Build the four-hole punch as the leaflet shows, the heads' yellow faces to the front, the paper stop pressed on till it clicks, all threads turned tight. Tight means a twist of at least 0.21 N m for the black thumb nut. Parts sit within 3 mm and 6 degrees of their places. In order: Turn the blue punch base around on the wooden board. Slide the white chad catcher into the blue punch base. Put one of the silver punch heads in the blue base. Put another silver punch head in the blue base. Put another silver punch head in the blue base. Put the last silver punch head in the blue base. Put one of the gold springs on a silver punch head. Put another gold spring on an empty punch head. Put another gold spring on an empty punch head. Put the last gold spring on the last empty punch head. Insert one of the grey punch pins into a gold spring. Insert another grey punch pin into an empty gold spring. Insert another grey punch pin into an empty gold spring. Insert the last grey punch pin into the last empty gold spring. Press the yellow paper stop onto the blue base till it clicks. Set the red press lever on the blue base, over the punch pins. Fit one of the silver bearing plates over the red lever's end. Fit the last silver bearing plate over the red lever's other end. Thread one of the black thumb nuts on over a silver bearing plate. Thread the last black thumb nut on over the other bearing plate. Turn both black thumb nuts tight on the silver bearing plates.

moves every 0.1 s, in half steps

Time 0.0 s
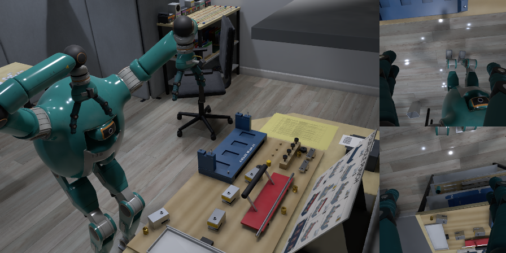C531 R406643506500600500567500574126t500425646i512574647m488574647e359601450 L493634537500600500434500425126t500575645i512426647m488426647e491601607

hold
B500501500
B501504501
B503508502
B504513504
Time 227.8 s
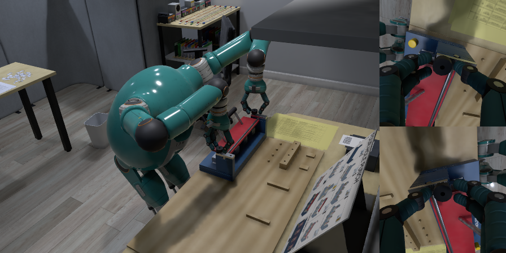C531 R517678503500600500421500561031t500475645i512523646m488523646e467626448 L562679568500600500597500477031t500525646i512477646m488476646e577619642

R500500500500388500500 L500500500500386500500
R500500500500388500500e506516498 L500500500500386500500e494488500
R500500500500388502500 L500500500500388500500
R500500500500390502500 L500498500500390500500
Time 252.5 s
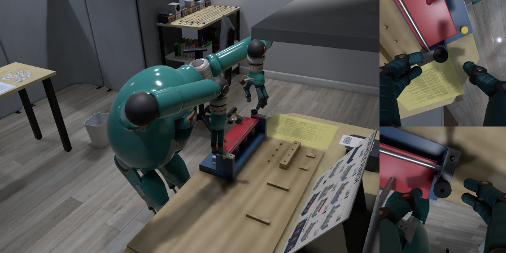C531 R517675503500600500479500402059t500461645i512538647m488536646e462608454 L562667571499600500449500586060t500539646i512463647m488461647e580626641

R490436497500484500500e476478506 L503432546500468498500
R481440491500474500500 L503446546502466500500
R479450487500468500500 L503460538502470500500
R477462486500464500500 L504472528500478500500
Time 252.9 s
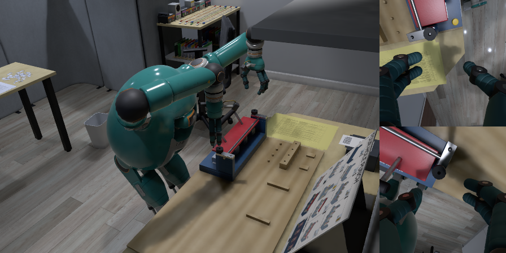C531 R513663501500600500499500400060t500461645i512538647m488538646e456605454 L563657580500600500432500573060t500539646i512463647m488462646e575622649

R477468488500464500500 L503486516
R477472488500466500500
R477474488500466502500 L500500500502500500500
R477478488500466502500
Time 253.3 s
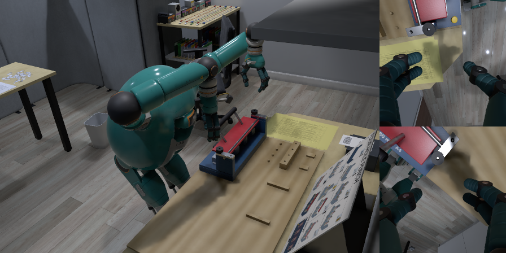C531 R508657499500600500525500403060t500461645i512538647m488538646e450606453 L563655581500600500429500571060t500539646i512463647m488462646e574622651

R481482489500472500500 L500500500
R485486493500480500500
R492492497500488500500
hold
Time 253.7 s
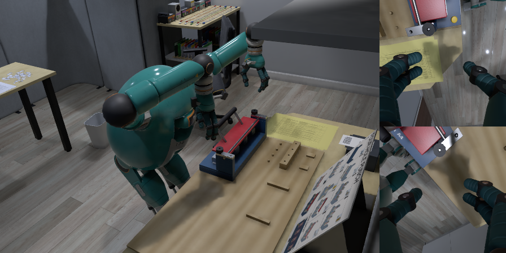C531 R505655497500600500537500407060t500461645i512538647m488538646e447607452 L563655581500600500429500571060t500539646i512463647m488462646e574622651

hold
hold
hold
hold
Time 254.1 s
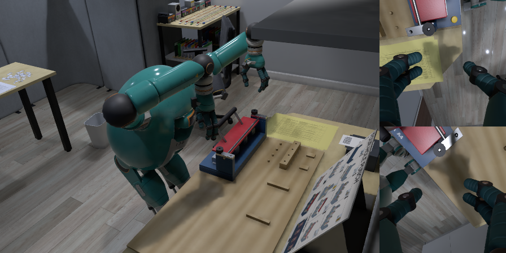C531 R505655497500600500537500407060t500461645i512538647m488538646e447607452 L563655581500600500430500571060t500539646i512463647m488462646e574622651

hold
hold
hold
hold
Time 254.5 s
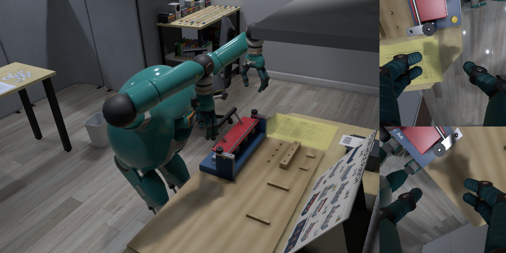C531 R506655497500600500537500407060t500461645i512538647m488538646e447607452 L563655581500600500430500571060t500539646i512463647m488462646e574622651

done
